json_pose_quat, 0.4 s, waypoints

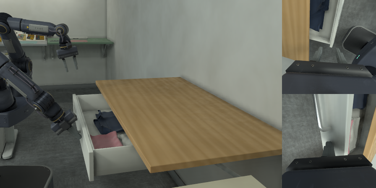R 523 -440 791, 60 16 -78, 75 20 62, 0. L 416 9 1011, 20 5 -98, -92 -34 -21, 45. Base. Camera 745 -1659 1354, 4 96 -28, 100 -4 3
{"right": {"position": [0.523, -0.440, 0.791], "rotation": [0.202, 0.573, 0.749, 0.262], "gripper": 0.000}, "left": {"position": [0.416, 0.009, 1.011], "rotation": [0.079, -0.817, 0.567, -0.068], "gripper": 0.045}, "base": [0.000, 0.000, 0.000]}

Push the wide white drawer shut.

{"right": {"position": [0.571, -0.426, 0.792], "rotation": [0.233, 0.559, 0.735, 0.303]}, "left": {"position": [0.417, 0.009, 1.011]}}
